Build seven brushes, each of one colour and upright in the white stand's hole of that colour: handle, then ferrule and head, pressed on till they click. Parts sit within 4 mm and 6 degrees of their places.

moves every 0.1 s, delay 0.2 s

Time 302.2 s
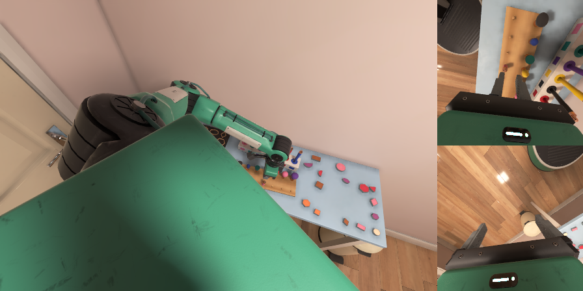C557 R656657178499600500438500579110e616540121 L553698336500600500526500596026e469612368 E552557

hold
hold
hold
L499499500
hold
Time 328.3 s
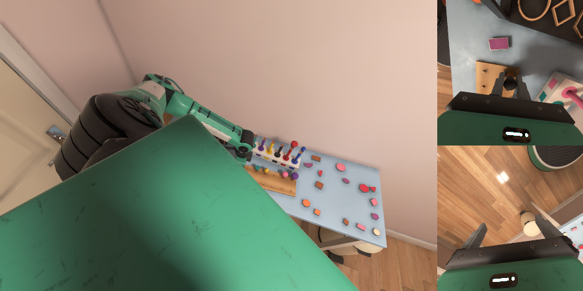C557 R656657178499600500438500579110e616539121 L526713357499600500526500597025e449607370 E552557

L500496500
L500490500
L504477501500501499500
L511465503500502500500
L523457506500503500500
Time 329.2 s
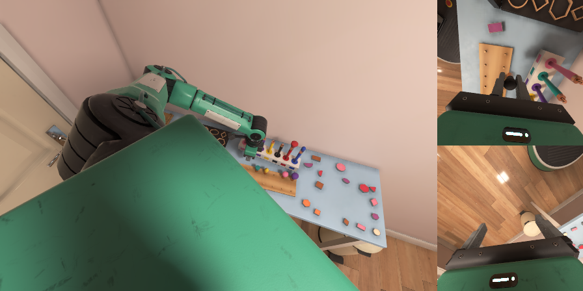C557 R656657178499600500438500579110e616539121 L538692360500600500530500595024e451601373 E552557

L554470514500504500500
L552474513500505500500
L548479512500505500500
L535487509501505500500
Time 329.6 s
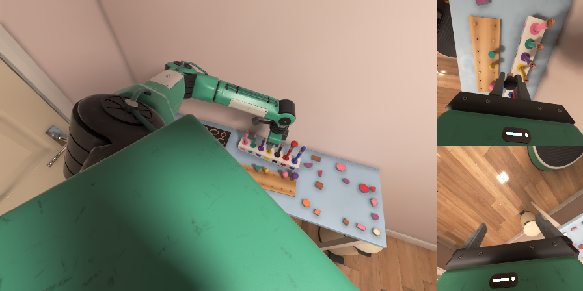C557 R656657178499600500438500579110e616539121 L560679365499600500536500593024e468599375 E552557

L521493506501504500500
L508497503
hold
hold
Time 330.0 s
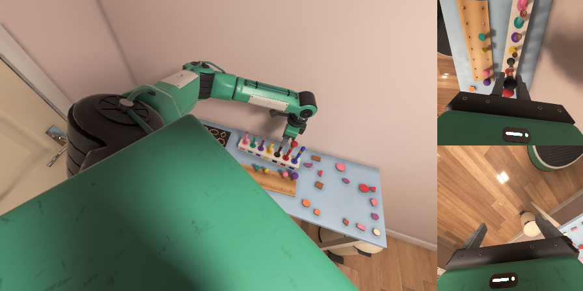C557 R655657178499600500438500579110e615539121 L573674369498600501542500591024e482599374 E552557

hold
hold
hold
hold
hold
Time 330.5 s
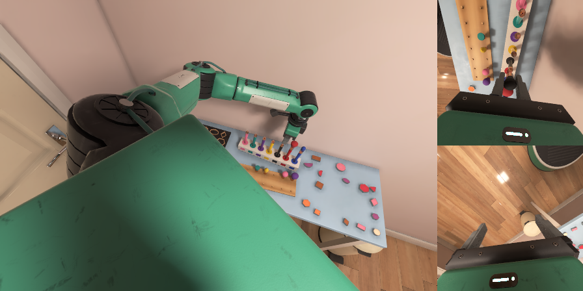C557 R655657178499600500438500579110e616539121 L574674369498600501542500591024e483599374 E552557

hold
L498502501
L498506502
L498511501
L498514501
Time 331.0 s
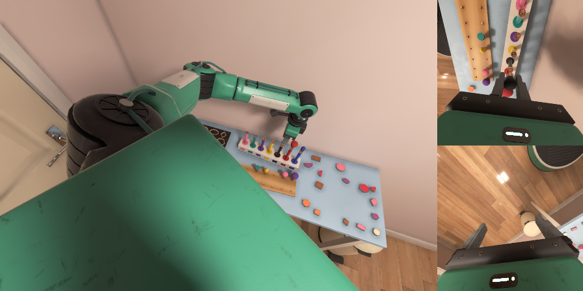C557 R655657178499600500438500579110e616539121 L573675369498600501542500591024e483599374 E552557

L498515501
L498513500
L498509500
L498507500
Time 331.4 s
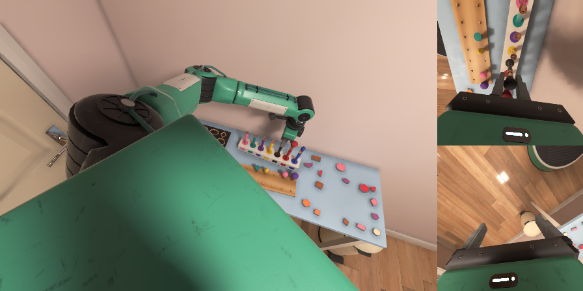C557 R655657178499600500438500579110e616539121 L573681369498600501542500591024e484601373 E552557

L498506501
L498504501500500500515
L498503500500500500513
hold
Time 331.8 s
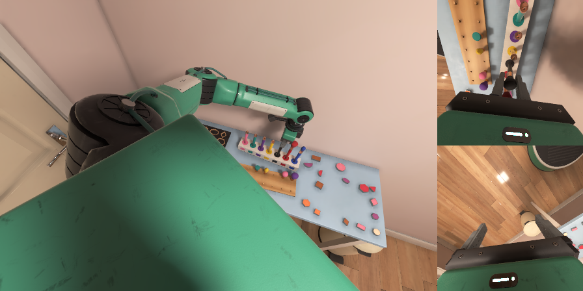C557 R656657178499600500438500579110e616539121 L574682370498600501542500591025e484602372 E552557

hold
L498498500
L498495500
L499489501
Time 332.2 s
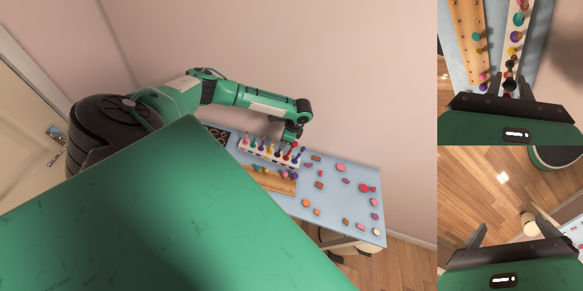C557 R655657178499600500438500579110e615539121 L573683369498600501542500591037e484602372 E552557

L500476502499499500500e501488506
L499465502499498500495
L494461497500497500500
L487466488500496499500
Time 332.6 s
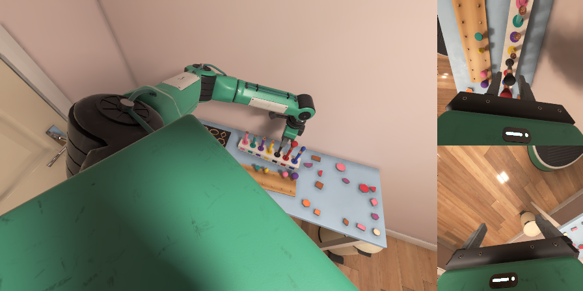C557 R655657178499600500438500579110e615539121 L573677370498600500541500591037e483600373 E552557

L479489477500495499500
L473515468500494500500
L473539465499495500500
L477550470499495499500
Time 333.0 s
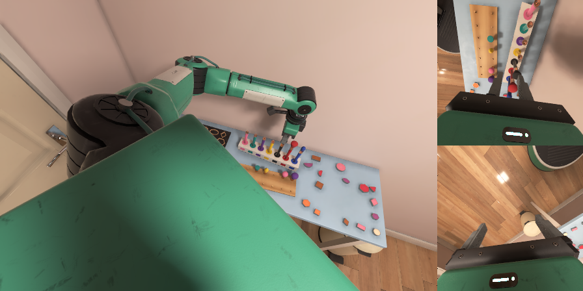C557 R655657178499600500438500579110e616539121 L568668363499600501535500594032e478596376 E552557

L482556475500495499500e495524487
L486555480500495500500e499522487
L490542487500496500500
L493527492
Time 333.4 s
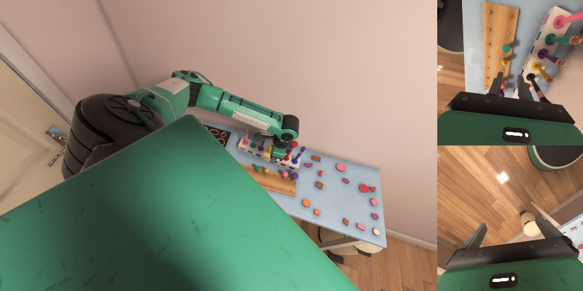C557 R656657178499600500438500579110e616540121 L559689351500600500528500596032e472605372 E552557

L496512497
hold
hold
hold
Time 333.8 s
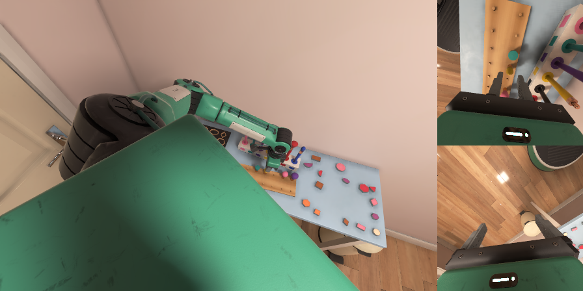C557 R656657178499600500438500579110e616539121 L557699348500600500526500597032e472611369 E552557

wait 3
L499504500
L499511499
L498521499
L499527499500500499500
L499525500
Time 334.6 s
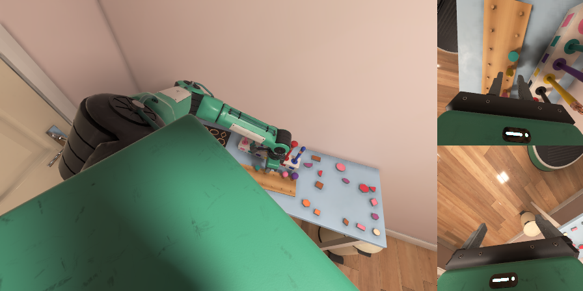C557 R656657178499600500438500579110e616540121 L557702348499600500526500597032e473612368 E552557

L499519500
L499510500
hold
hold
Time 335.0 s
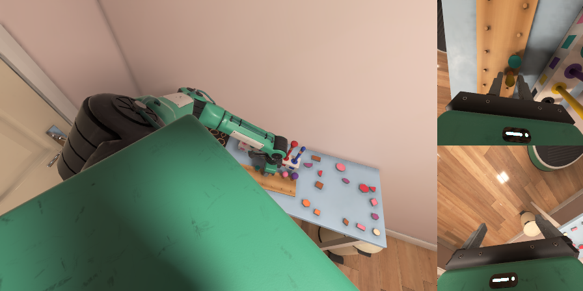C557 R656657178499600500438500579110e616539121 L557712348500600500526500597032e474616365 E552557

L499500500500500500468
hold
hold
hold
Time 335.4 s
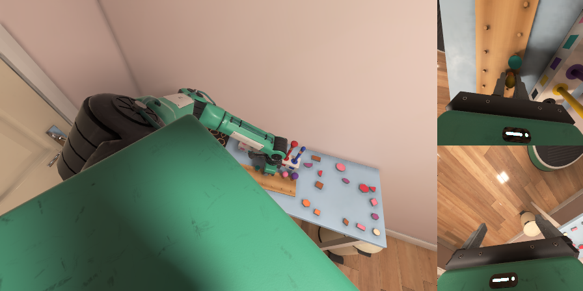C557 R656657178499600500438500579110e616539121 L557712348500600500526500597019e474616364 E552557

L498499500
L499496500
L499490501
L501477504500501500500
L502465507500502500500
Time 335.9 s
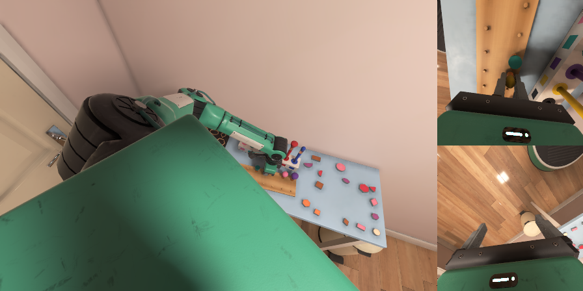C557 R656657178499600500438500579110e616539121 L557712348500600500526500597019e474616364 E552557

L504454513500503500500e499477516
L505448519500505500500
L507448527500506500500
L508453533500506501500
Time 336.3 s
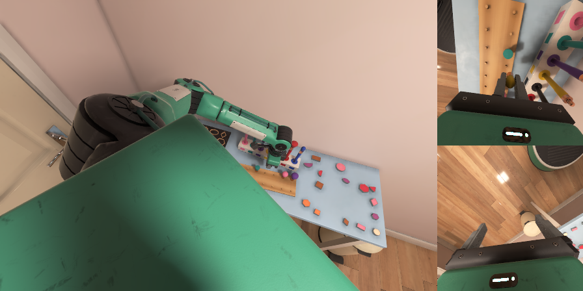C557 R656657178499600500438500579110e616539121 L558699351500600500528500596019e473610369 E552557

L508461538500506501500
L508470539500506501500
L505481531500505500500
L503490521500504500500
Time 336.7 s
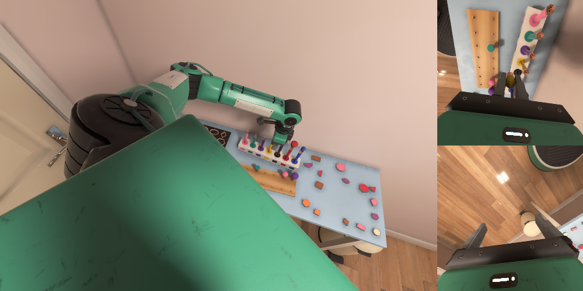C557 R656657178499600500438500579110e616539121 L562679364500600501537500593019e472600375 E552557

L500496510
hold
hold
hold
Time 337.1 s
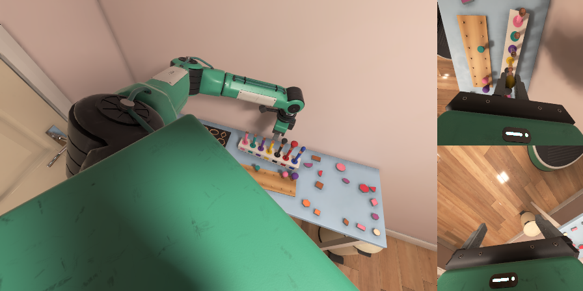C557 R655657178499600500438500579110e616539121 L564674374499600500542500591019e473597376 E552557

hold
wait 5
L499502501
L499506501
L499512501
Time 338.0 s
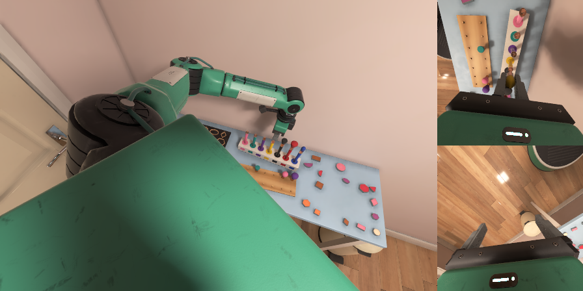C557 R656657178499600500438500579110e616539121 L564674374499600501542500591019e473597376 E552557

L499516500
L499516500
L499513500
L498510500
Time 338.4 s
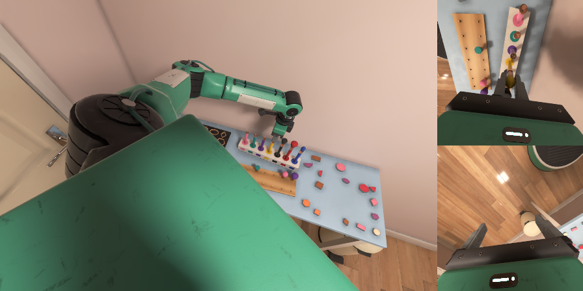C557 R656657178499600500438500579110e616539121 L564680374499600500542500591019e474599375 E552557

L498509500
L498507500
hold
hold
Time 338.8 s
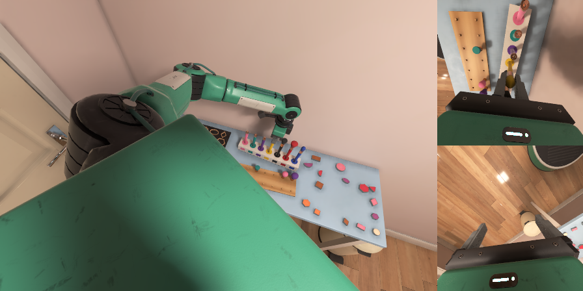C557 R656657178499600500438500579110e616540122 L564682374499600501542500591019e475600375 E552557

L499500501
hold
hold
hold
hold
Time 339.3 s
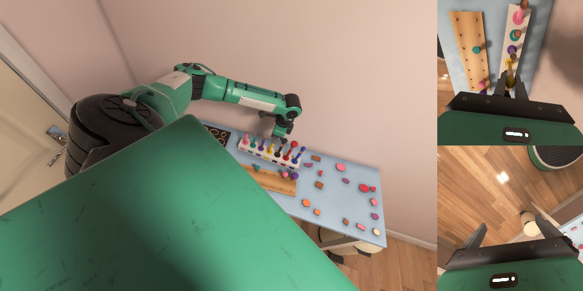C557 R656657178499600500438500579110e616539121 L565682374499600500542500591019e475600374 E552557

L499499500
hold
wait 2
L498499500500500500515
L498499500500500500514
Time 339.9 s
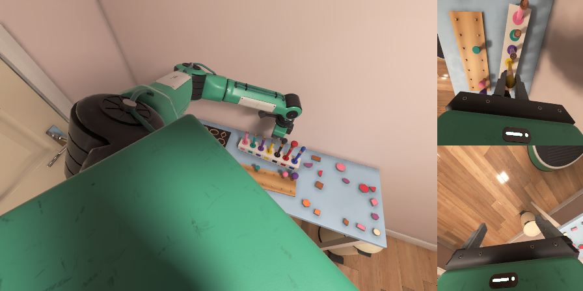C557 R656657178499600500438500579110e616539121 L565682374499600500542500591019e475600374 E552557

hold
hold
hold
L498498500
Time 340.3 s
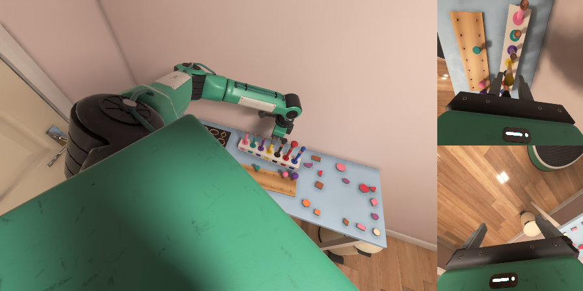C557 R656657178499600500438500579110e616539121 L564682374499600500542500591033e475600374 E552557

L497495500
L497479499500498499500
L499462497500496499511
L506450490500494499500
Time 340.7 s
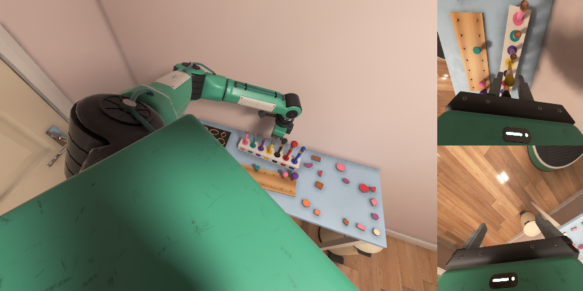C557 R655657178499600500438500579110e616539121 L564681374499600500542500591033e475600375 E552557

L513450479500493500500
L522466467500493500500
L529488458500494500500
L531514455499495500500e538514486
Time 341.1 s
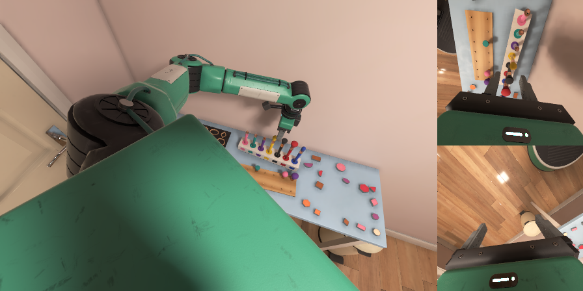C557 R656657178499600500438500579110e616539121 L567664370500600501535499594044e475595377 E552557

L529532458499496500500
L524546464
L519553470500499499500
L515556477501499499500
